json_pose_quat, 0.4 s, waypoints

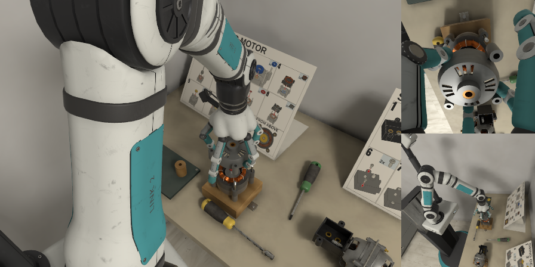R 431 221 183, 0 0 -100, 61 -79 0, 78, tips 0 -47 146, 90 -29 145, 28 39 147, -27 39 146, -91 -29 145. Base. Camera 70 -178 817, 39 57 -73, 79 -61 -6
{"arm": {"position": [0.431, 0.221, 0.183], "rotation": [0.001, -0.947, -0.322, 0.001], "gripper": 0.078, "thumb": [0.000, -0.047, 0.146], "index": [0.090, -0.029, 0.145], "middle": [0.028, 0.039, 0.147], "ring": [-0.027, 0.039, 0.146], "little": [-0.091, -0.029, 0.145]}, "base": [0.000, 0.000, 0.000]}

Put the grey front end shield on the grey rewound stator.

{"arm": {"position": [0.431, 0.221, 0.172], "gripper": 0.064, "thumb": [0.000, -0.030, 0.141], "index": [0.089, -0.029, 0.145], "middle": [0.019, 0.025, 0.143], "ring": [-0.019, 0.026, 0.143], "little": [-0.090, -0.029, 0.145]}}
